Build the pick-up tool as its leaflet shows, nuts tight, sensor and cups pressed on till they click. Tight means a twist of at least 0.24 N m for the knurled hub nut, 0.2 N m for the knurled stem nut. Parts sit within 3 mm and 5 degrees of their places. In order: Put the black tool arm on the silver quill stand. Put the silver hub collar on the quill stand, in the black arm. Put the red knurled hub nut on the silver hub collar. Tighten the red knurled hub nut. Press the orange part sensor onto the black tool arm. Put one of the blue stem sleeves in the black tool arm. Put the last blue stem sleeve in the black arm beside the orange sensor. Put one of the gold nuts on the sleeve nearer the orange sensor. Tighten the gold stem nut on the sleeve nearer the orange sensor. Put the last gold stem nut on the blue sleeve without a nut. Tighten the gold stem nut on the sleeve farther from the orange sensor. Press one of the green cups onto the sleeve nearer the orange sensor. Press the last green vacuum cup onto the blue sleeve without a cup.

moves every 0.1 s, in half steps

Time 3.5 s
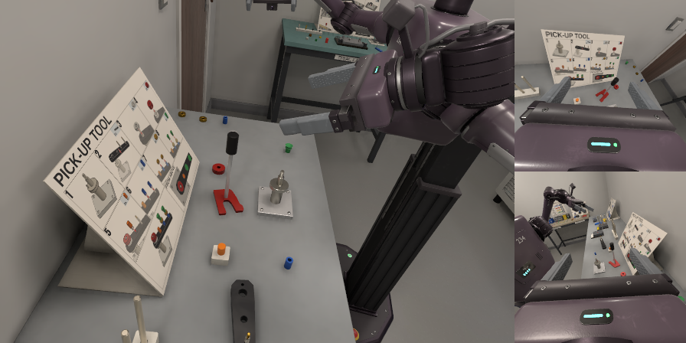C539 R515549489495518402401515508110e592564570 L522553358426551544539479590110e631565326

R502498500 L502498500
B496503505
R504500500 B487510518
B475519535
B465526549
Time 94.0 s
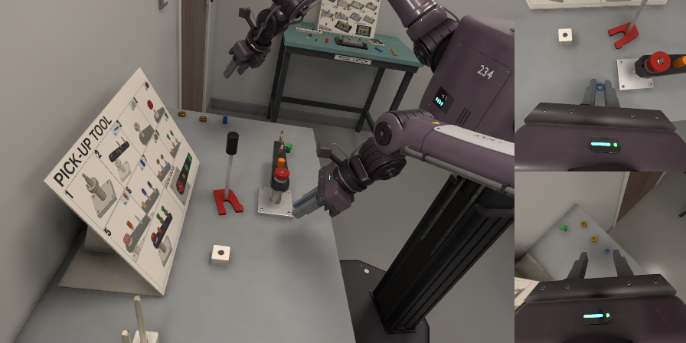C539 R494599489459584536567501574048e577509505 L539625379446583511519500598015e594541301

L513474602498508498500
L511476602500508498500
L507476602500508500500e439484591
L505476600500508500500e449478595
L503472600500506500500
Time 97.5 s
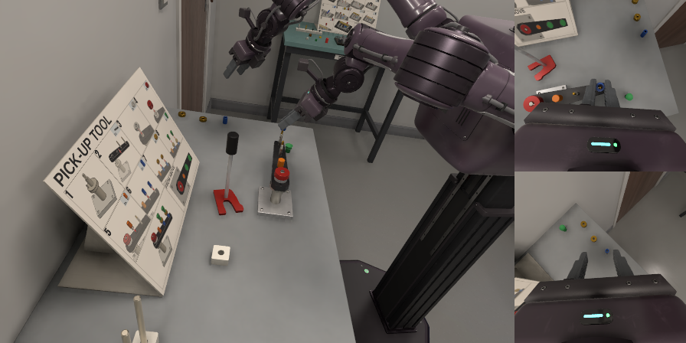C539 R494599489459584536567501574048e577509505 L532611443445581519533500594015e568533358

L502504498
L502508498
L502508498
L502508498
L504510498
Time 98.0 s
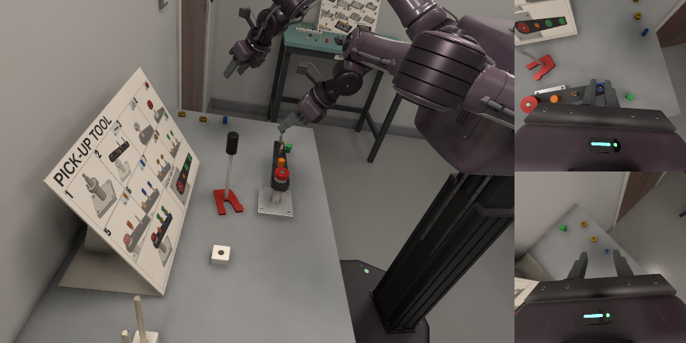C539 R494599490459584536567501574048e577509505 L532613442445581519533500594015e568535359

L504510498
L502508498
L502508498
L502510498
L502510498
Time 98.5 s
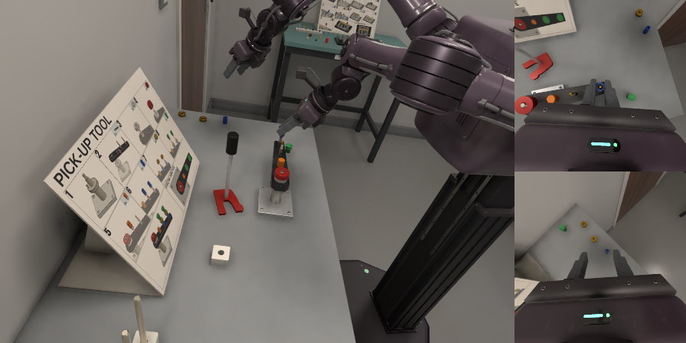C539 R494599490459584536567501574048e577509505 L532616443445581519533500594015e568536359

L504508498e500500506
L504508498
L502510498
L502510498
L504510498
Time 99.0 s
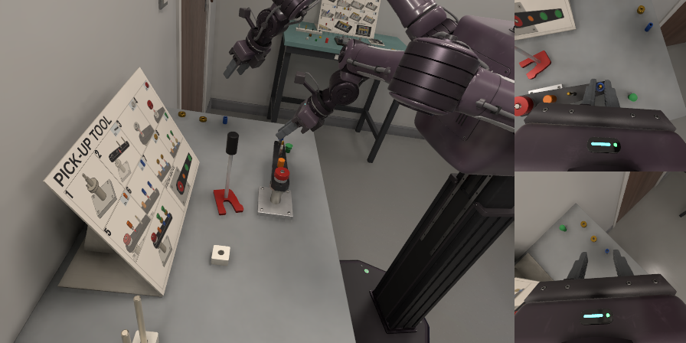C539 R494599490459584536567501574048e577509505 L532619443445581519533500594015e568537360

L504508496
L502508496
L502510496
L504510496498500500500
L504510496
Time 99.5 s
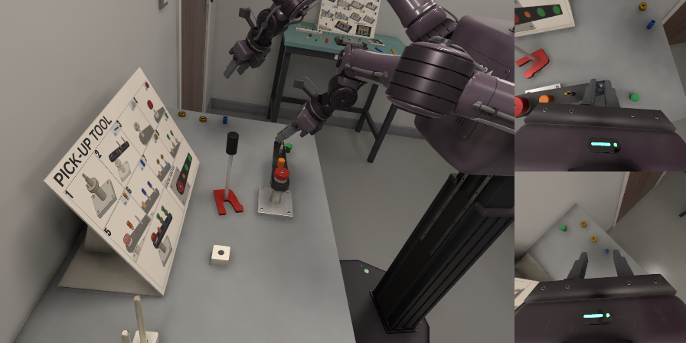C539 R494599490459584536567501574048e577509505 L532622443445581519533500594015e567539360

L504510498
L504508496
hold
hold
L502500496500500500515
hold
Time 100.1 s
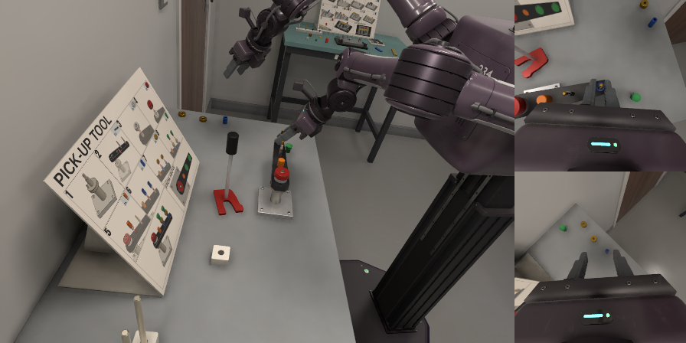C539 R494599490459584536567501574048e577509505 L532623443445581519533500594014e567539360

L502498496
hold
hold
L504498500
hold
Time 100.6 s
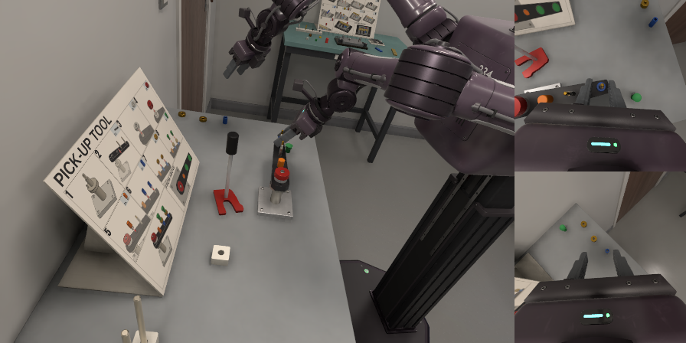C539 R494599489459584536567501575048e577509505 L532623442445581519533500594030e567539360

hold
hold
hold
R502520500e486520502 L502478498
R502544502502500500485e478540512 L502456496
R502568510502498500500e474564526 L496438490
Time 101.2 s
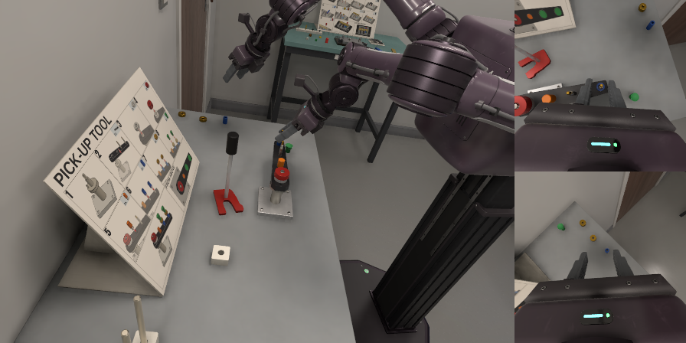C539 R494604490459584537567500574048e575513506 L532619442445581519533500594030e568537359

R498584518500494502500e479578536 L486428480500498500500
R496590530500492502500e487588542 L469430458500496502500
R495584536502492504500e497584542 L457440437500494504500
R492572534504492504500e500572532 L451454421502494504500
R492558524502494504500e502562524 L449466413502494502500
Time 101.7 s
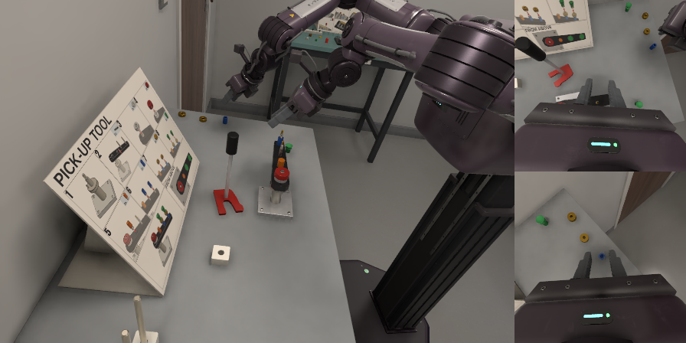C539 R492627498455582535562500579033e572534517 L522602429443580517529500596030e571529346

R496542512e502552516 L449474411500494502500
R500530504500498502500e498536506 L449476411500494504500
R502516500e498522502 L451476411
Re498506498 L453476409500496502500
L455474407
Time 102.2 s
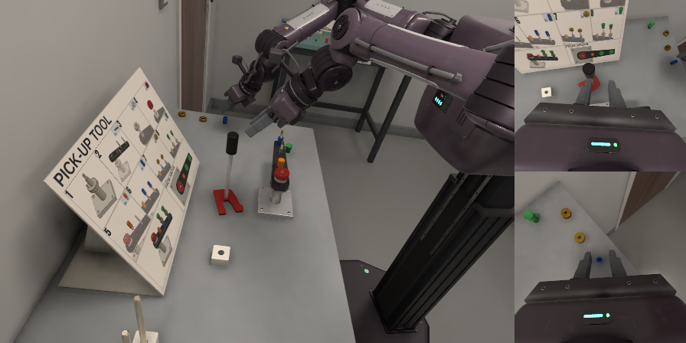C539 R491635500454582535561501579033e573542520 L508595405440579515525501597030e577528327

L459474407500498502500
L463470407
L467466408
L471462410500500498500
L475462414e528492470
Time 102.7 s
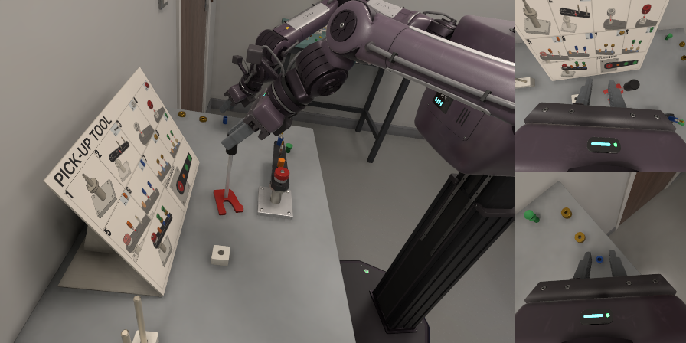C539 R491635500454582535561501580033e573542520 L497587379440579514524501597030e586528312

L481462424e526490476
L489466438
L495476456
L500484470
L502492484
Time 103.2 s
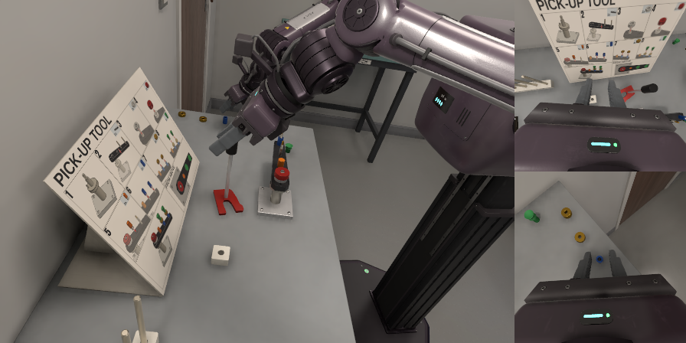C539 R491635500454582535561501580033e573542520 L493580364440579514524500597030e593527307

hold
hold
hold
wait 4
R498514498
R496530496502500500500
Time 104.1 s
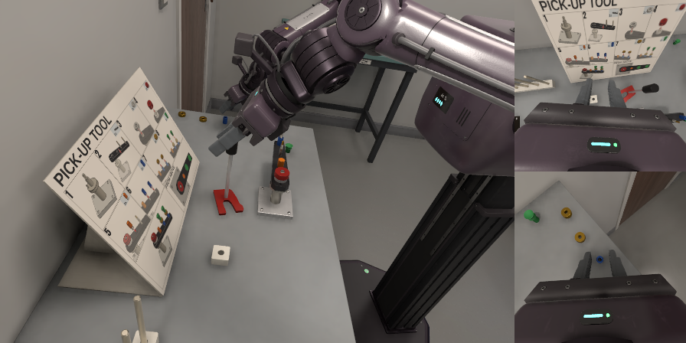C539 R491636500454582535561501580033e573542519 L494579363440579514524501597030e593527306

R498536498 L502500500500500498500
R500532498
R500524500 L504498500
R504516500
R504508498e494514496
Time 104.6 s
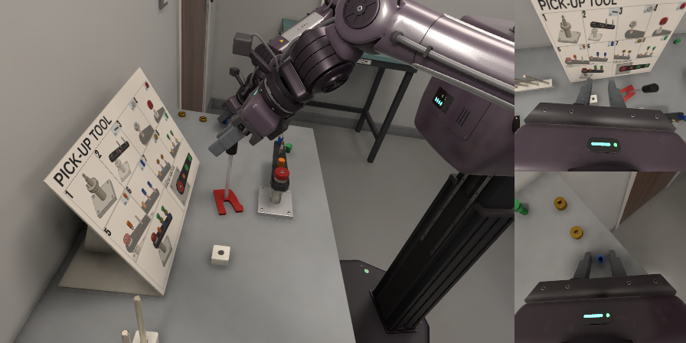C539 R490644500454581535561500580033e570546517 L493580364441580514524500597030e592526307

Re496512498
R502498500
R500496500500500500467
hold
hold
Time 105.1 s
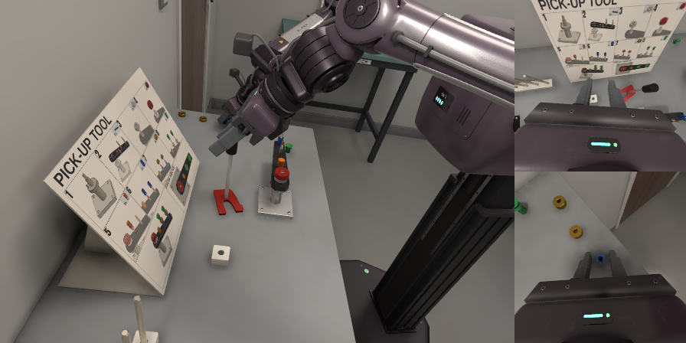C539 R490645500454581535561500580033e570547517 L493580364441580514524500597030e592526307

R504498500
hold
hold
hold
hold
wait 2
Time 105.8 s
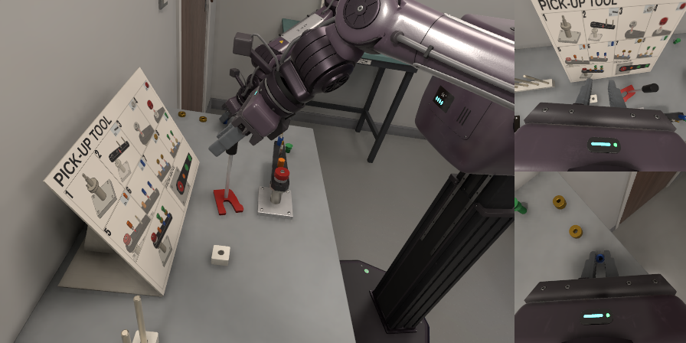C539 R490645500454581535561500580014e571547517 L493580363441580514524500597030e592526307

R502482498
R504468492500496500500
R510466472498492500500
R519470450498490498500
R529468430500490498500
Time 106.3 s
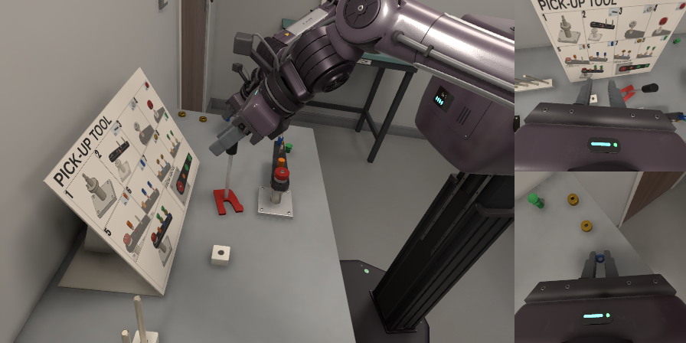C539 R493638492452582532555500583014e572545519 L494579364441580514524500597030e592526307

R539464417500490498500
R547464413500490498500e482480472
R551462415500488498500
R553460417500486500500
R553458419500486500500
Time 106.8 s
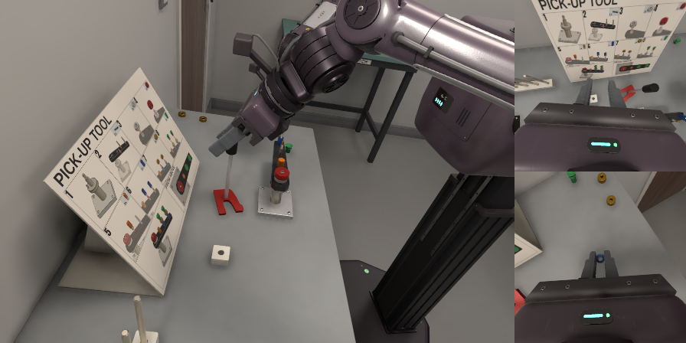C539 R506627468449582525545500589014e568540513 L494580363441580514524500597030e592527307

R555458419500484500500e481466462
R555458419500482500500e483440450
R557458421500480500500e489430446
R559456423500478500500e495434444
R559456423502478500500e499434440
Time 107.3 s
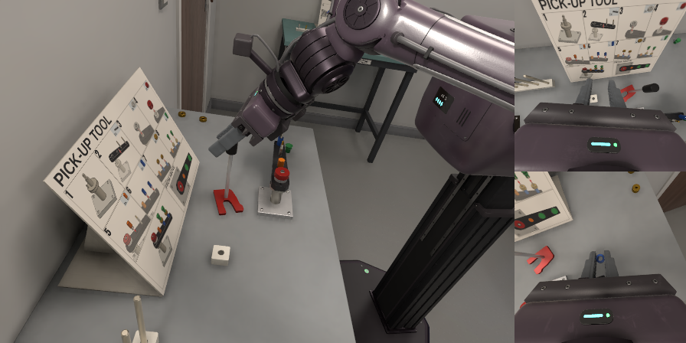C539 R521615446445582516527500596014e565524501 L494580363441580514524500597030e592526307

R559460425500478500500e503438438
R555464431500478500500e511440442
R549470439500478502500e511452452
R541480451500480502500e506476468
R531490466500484500500e500492482
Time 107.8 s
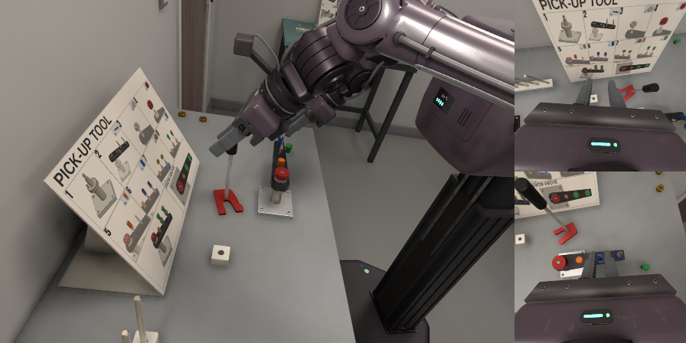C539 R535608429442581505508499600014e568510486 L494580363441580514524500597030e592526307

R518506482500488500500
R508516494
R504514500
hold
hold
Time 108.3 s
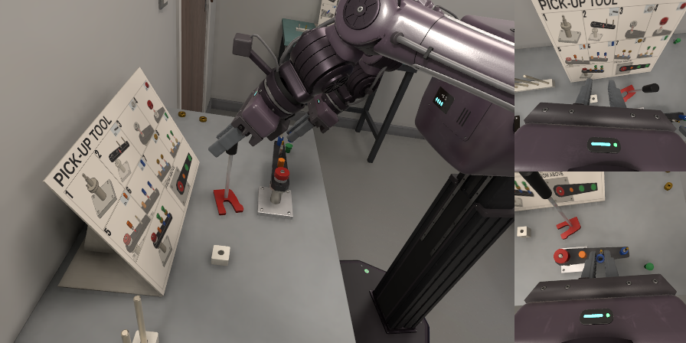C539 R536610428442581503504499600014e567511484 L493580363441580514524500597030e592526307

hold
hold
hold
R500500502
hold
hold
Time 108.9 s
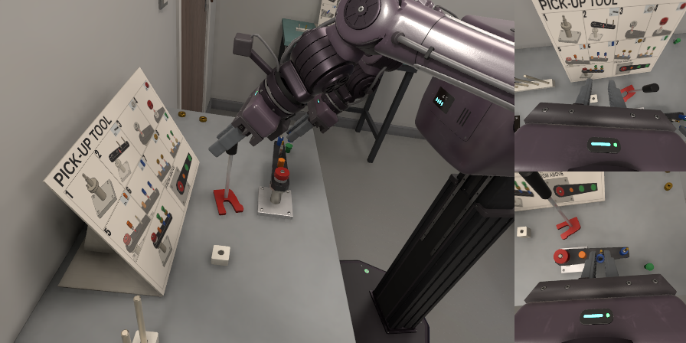C539 R536610428442581503504499600014e566511484 L494580363441580514524500597030e592526307

R502498502
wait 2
R498498502
R492498504
R490500504
R492500504
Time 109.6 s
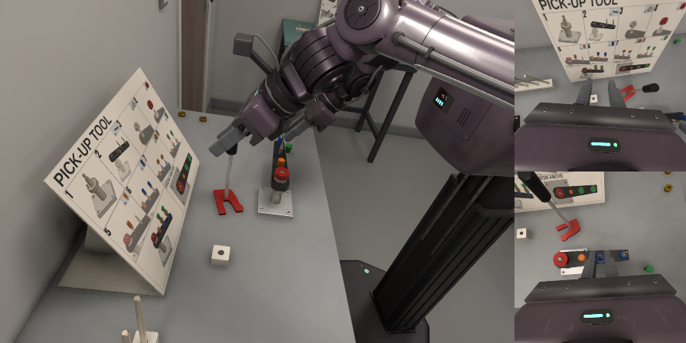C539 R534610428442581503504499600014e567511486 L494580363441580514524500597030e592526307

R492500502
R492500502
R494500502
R496500502
R498500502
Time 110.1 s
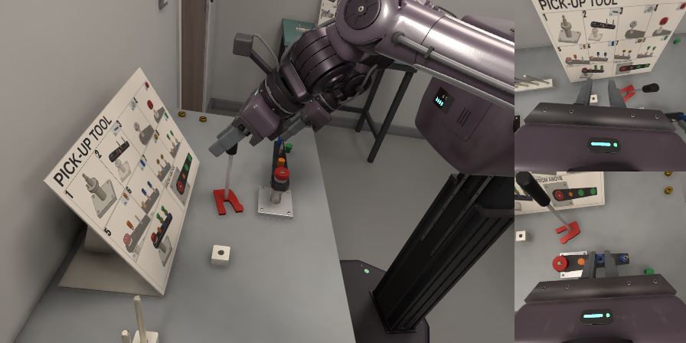C539 R531611429442581503504499600014e566512486 L494580363441580514524500597030e592526307

R500502502
R502504502
R502508502500498500500
R502508500
R502508500
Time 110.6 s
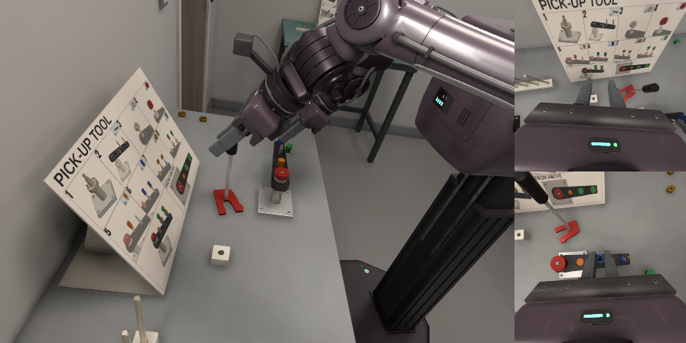C539 R531613428442581502503499600014e566513487 L494580363441580514524500597030e592526307

R502510502
R502510502
R502508502
R502508502
R502510502
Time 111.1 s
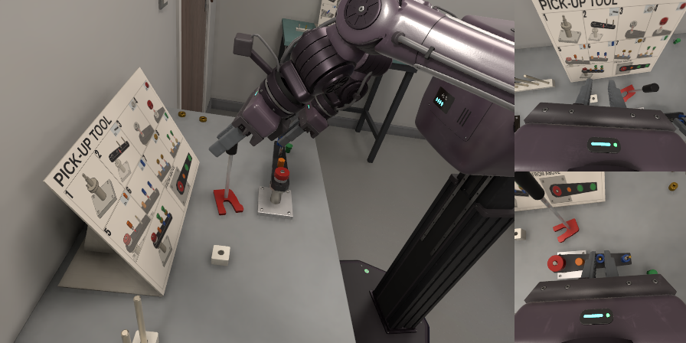C539 R531616429442581502503500600014e565515486 L494580363441580514524500597030e592526307

R502510502
R502510502
R502510502
R502508502
R502510502
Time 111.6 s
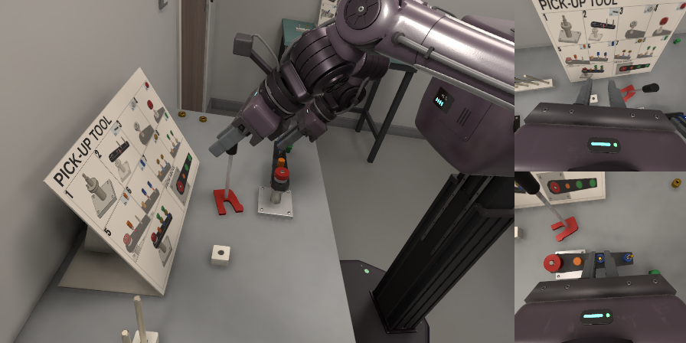C539 R531619428442581502503500600014e563517485 L494580363441580514524500597030e592526307

R502510502
R502508502
R502508502
R502510502
R502510502e496506494
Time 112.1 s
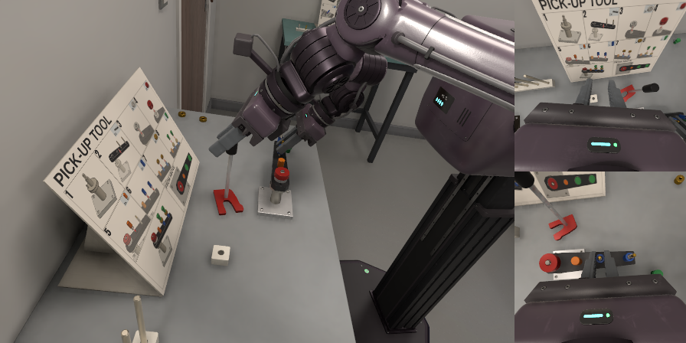C539 R531622428442581502503500600014e562518484 L494580363441580514524500597030e592526307

R502510502e498502494
R502508502
R502506502
R502504502
hold
hold
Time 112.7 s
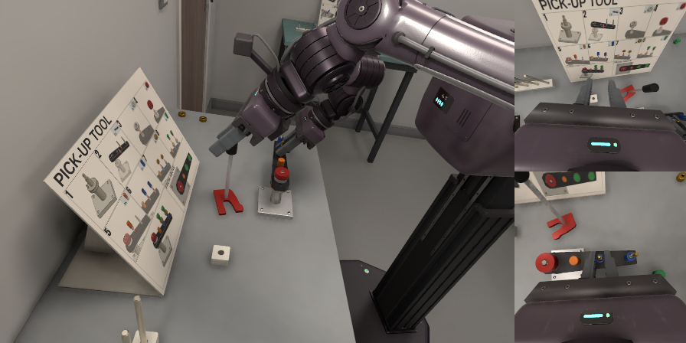C539 R531623428442581502503500600014e562519483 L494579363441580514524500597030e592527307

R502498502500500500515
hold
hold
hold
hold
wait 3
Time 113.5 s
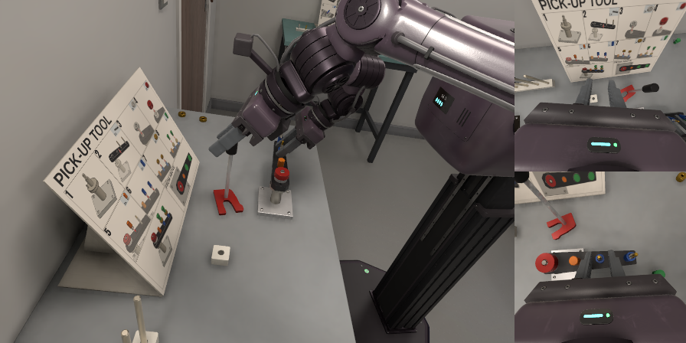C539 R531623429442581502503499600029e562519483 L494580363441580514524500597030e592527307

R502480502
R502462502498500500500
R494460504
R484468510500500498500
R470484530
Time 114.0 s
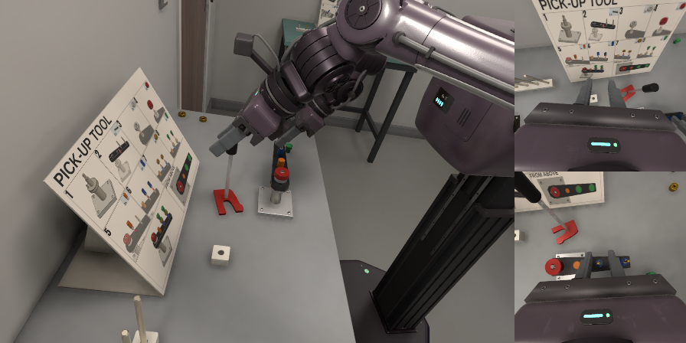C539 R528615430442582502503500600029e565515488 L494579363441580514524500597030e592527307

R461496549500502498500
R473496558498502496500
R495490558e523522576
R509486546500500498500e521520560
R510486530
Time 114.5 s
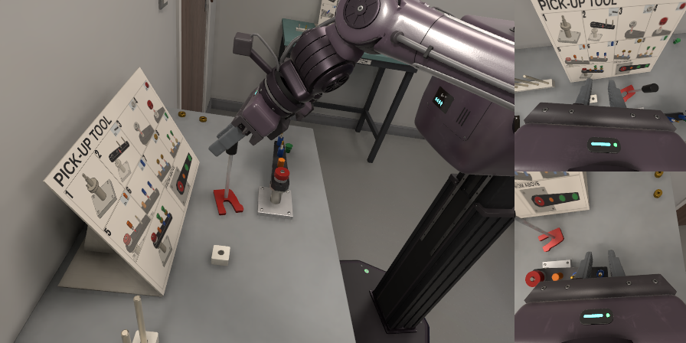C539 R524613444445583502504500600029e571519506 L494580364441580514524500597030e592526307

R506492512500502498500
R502496502
hold
hold
hold
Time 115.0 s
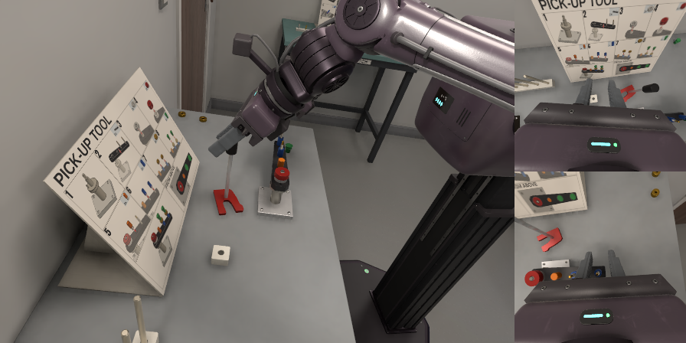C539 R524613445445584502505500600029e572519508 L493580363441580514524500597030e592527307

B506499500
B516497500
B526496500
B534495501
L494504502500500500500 B539494501
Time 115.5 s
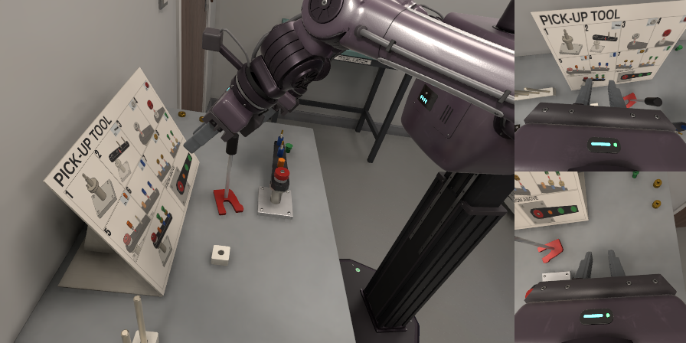C539 R511613445445584502505500600029e561519508 L481580364441580514524500597030e582527308

B540493500
B536494500
B530495501
B522497500
B511498500
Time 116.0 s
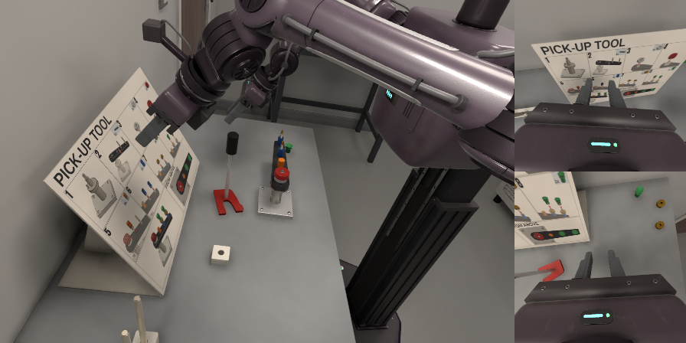C539 R494613446446584502505501600029e543518509 L463580365441579514524500597030e564527308

hold
hold
hold
hold
L496504500
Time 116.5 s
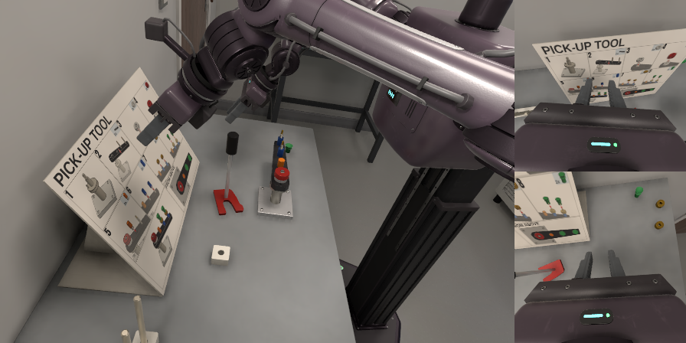C539 R495613446445584502505500600029e542519509 L464579364441579514524500597030e563527308

hold
hold
hold
hold
R502500502500498500500
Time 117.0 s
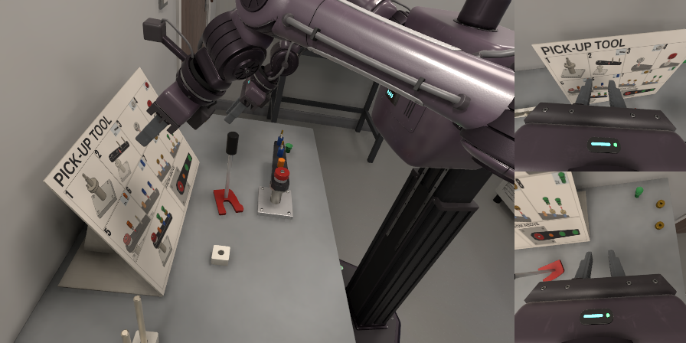C539 R495613446445584502504500600029e542519509 L464579364441579514524500597030e563527308

R498512506500492494500
R492524516500486488513e508530534
R481530538502476482500e521552560
R471532560502468476500e531562570
R467530574504466474500e531558560
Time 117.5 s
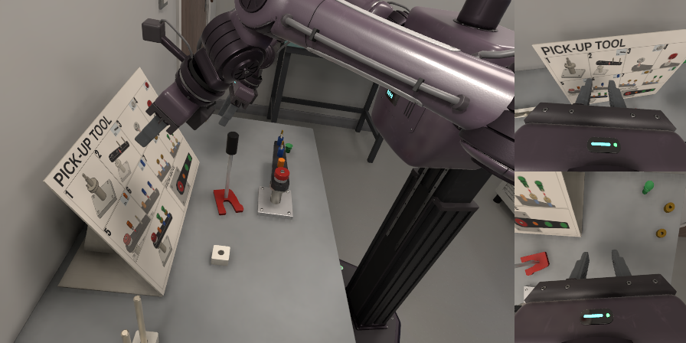C539 R489620456460592494484500599042e547528521 L464579364441579514524500597030e563527308

R465526583506464474500e523540538
R463524587508462476500e510518516
R463522587508460480500
R465522585510456482500e488516494
R469524588510454484500e478518484
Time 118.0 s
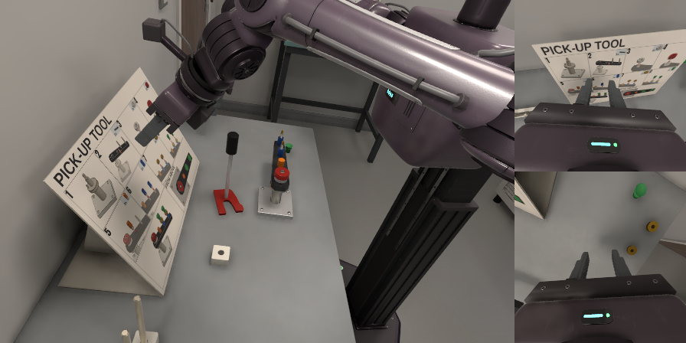C539 R479627480484598490448500585042e550535526 L464580364441579514524500597030e563527308

R471528586512450484500e470516474
R473532580514448486500e461516465
R481536564514450488500e459518461
R489536546514456490500e461522461
R496532522510472494500e472516468
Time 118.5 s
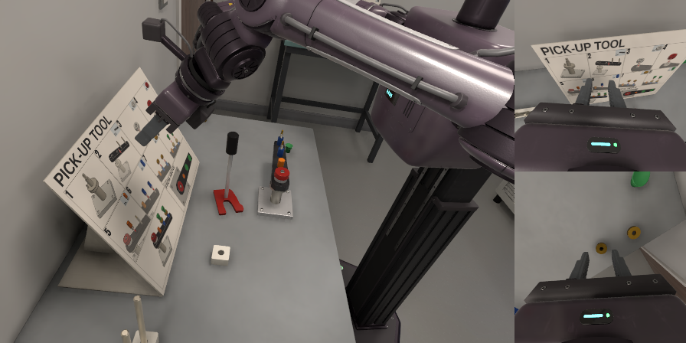C539 R473637498499600498416501555042e542540519 L464580365441579514524500597030e563527308

R502526506506488498500e480512476
R504512500504496500500
R504502500
hold
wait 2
R502498498
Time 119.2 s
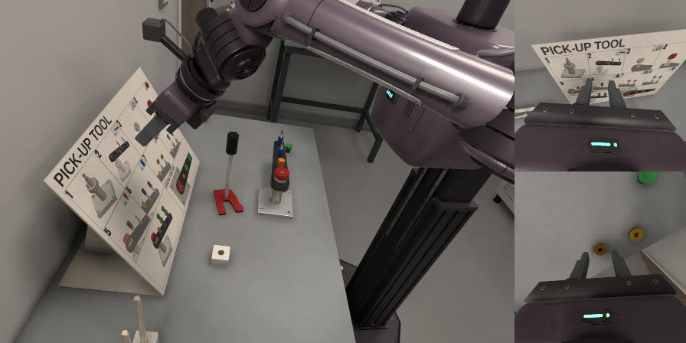C539 R473640499500600500415500552042e540541517 L464580365441579514524500597030e563527308

R502498496
R504498496
R504498496
hold
hold
hold
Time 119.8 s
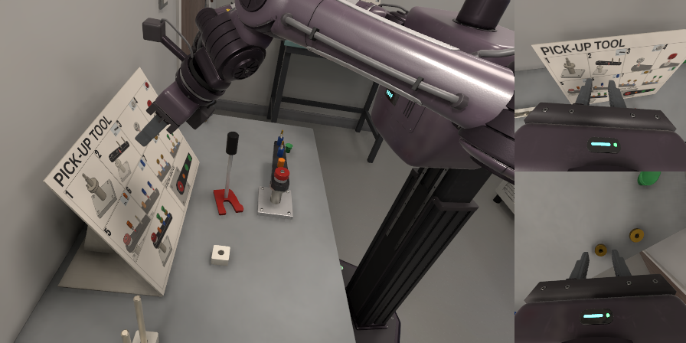C539 R473640498500600500415500552042e540541516 L464580365441579514524500597030e563527308

R502516500
R502532500
R502532502e490532490
R500522500e492528492
R504510500
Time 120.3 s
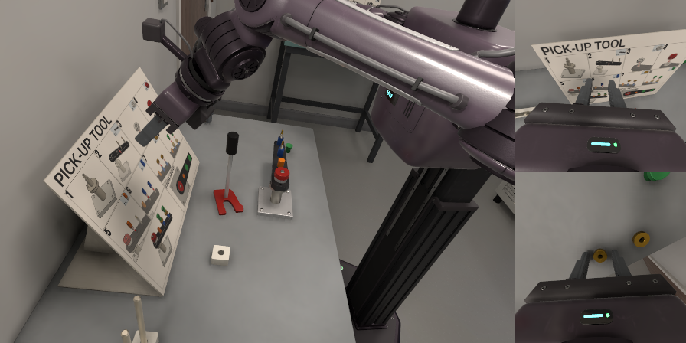C539 R472647498500600500415500552042e539546516 L464580365441579514524500597030e563527308

hold
hold
R502498500500498500460
R502498500500498500460
R502500498500500500460
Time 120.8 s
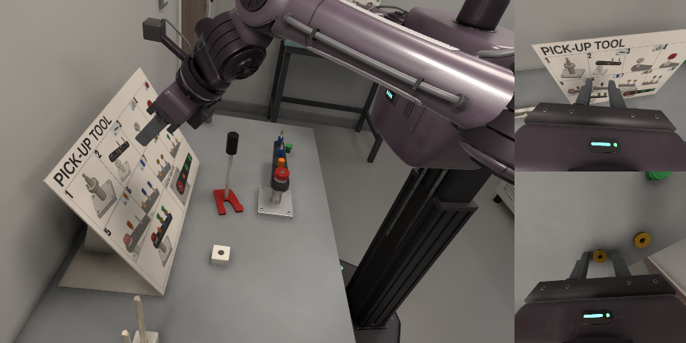C539 R473647498500600500414500551042e539546516 L464579365441579514524500597030e563527308

hold
R504498498500500500463
R504496500
hold
hold
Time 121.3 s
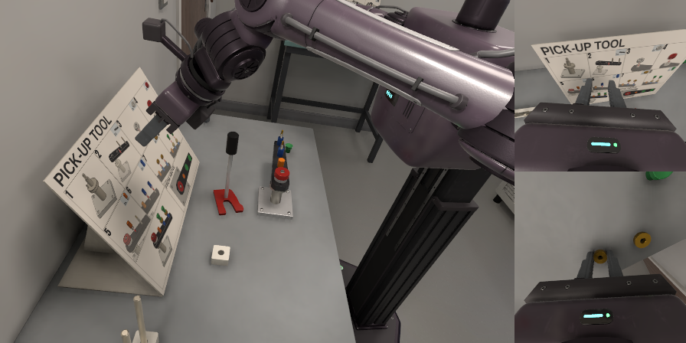C539 R473647498500600500414500551024e539546516 L464580365441579514524500597030e563527308

hold
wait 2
R504480496500494502500
R506460490500486502500
R520452470500464500500
R535454443500444500500
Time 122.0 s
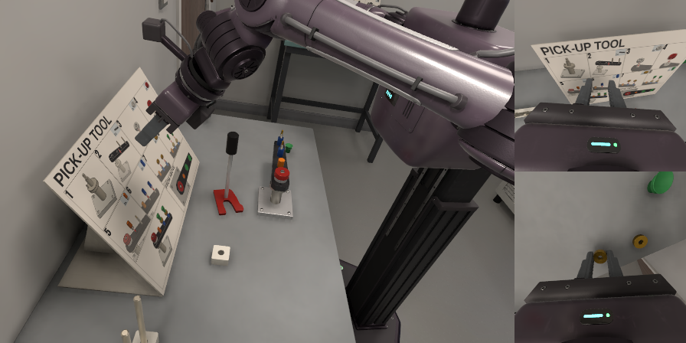C539 R474641495499600500408500539024e540542518 L464580365441579514524500597030e563527308

R547458425500438500500
R555462417498436498500
R561466415498440498500
R563466417498444500500
R563466419500448500500
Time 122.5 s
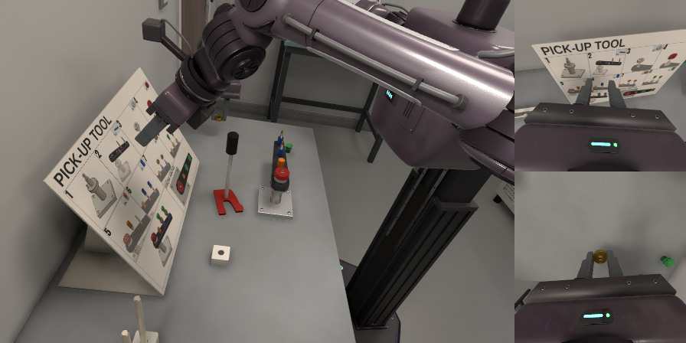C539 R489631473499600499402499481024e543535519 L464580364441579514524500597030e563527308

R565466419500450498500
R567464421500452498500
R567464423500454500500e488472472
R569462425500454500500
R569462427500454500500e487462462
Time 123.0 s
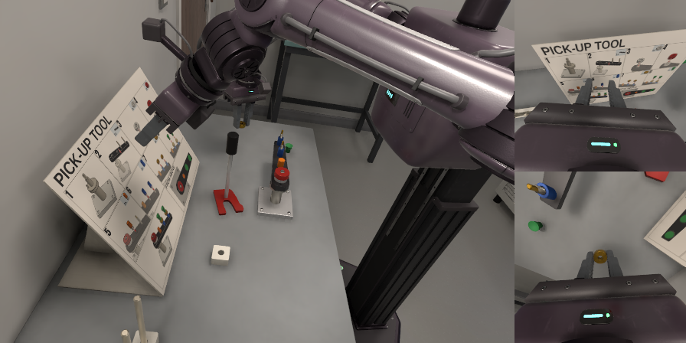C539 R507621452500600499421499439024e541528514 L464579364441579514524500597030e563527308

R571462427500454500500e489452454
R571462429500454500500e491454452
R569464435500452500500e491466454
R563468443500450500500
R547478457500452500500
